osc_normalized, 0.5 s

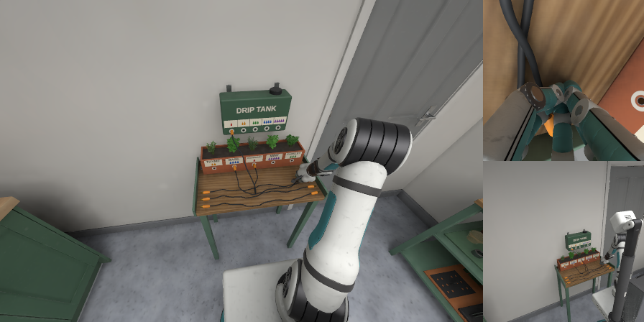R 605 -251 20, 55 0 -84, 71 -53 46, 0, tips 0 -6 147, 8 -1 151, 4 9 152, -6 6 151, -10 -3 148. Base. Camera 24 174 732, 72 -10 -68, -14 -99 0

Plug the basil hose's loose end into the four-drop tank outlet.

[0.009, -0.015, 0.125, -0.028, 0.104, 0.084, 1.00, 0.000, -0.130, 0.028, 0.160, -0.049, 0.049, 0.101, 0.144, 0.045, -0.093, 0.139, 0.052, -0.137, -0.047, 0.043, 0.000, 0.000, 0.000]
